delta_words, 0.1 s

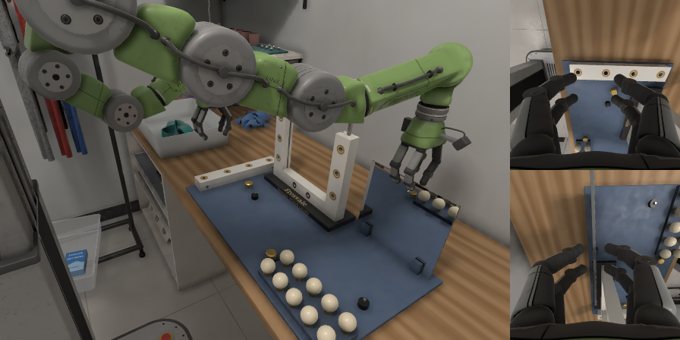R 371 379 632, -1 100 -1, -85 -2 -52, 28, tips 19 -22 147, 18 22 147, -18 22 147, -18 -22 147. L -132 417 980, 1 100 0, 85 0 52, 54, tips 18 35 147, 18 -35 147, -18 -36 147, -18 35 146. Base. Camera 1391, 1 50 87, 100 -2 0

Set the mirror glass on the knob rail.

R down 32 open 1t500500500i500501500m500501500r500499500 L right 0 tipaway 0 close 1t500501500r500500500 B500500500
